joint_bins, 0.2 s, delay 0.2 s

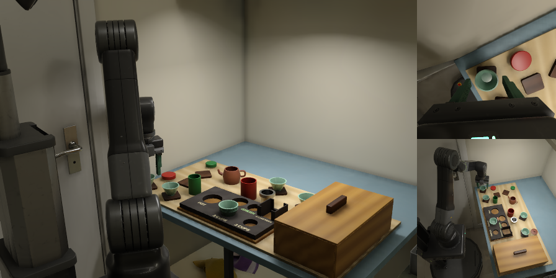R joints -65 38 85 1 54 -15, 335 435 61, 1 5 -100, 98 -20 0, 71. Torso joints 397. Base. Camera -339 -805 641, 57 76 -32, 79 -61 -3

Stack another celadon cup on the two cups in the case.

128 129 128 128 129 128 117 128 128 128 128
